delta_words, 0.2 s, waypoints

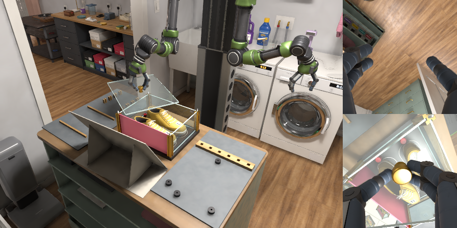R -166 652 1240, 5 100 4, 90 -6 43, 20, tips 0 -18 144, 12 19 146, -12 19 146. L 668 632 1194, 0 100 0, 100 0 2, 81, tips 0 50 146, 12 -48 147, -12 -49 147. Base. Camera 1748, 0 55 83, 100 0 0

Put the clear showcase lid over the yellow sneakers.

R right 52 down 1 near 53 ccw 16 close 15t500526486i500479491m500479491 L right 0 open 1t500501500i500500500m500500500 B500500500
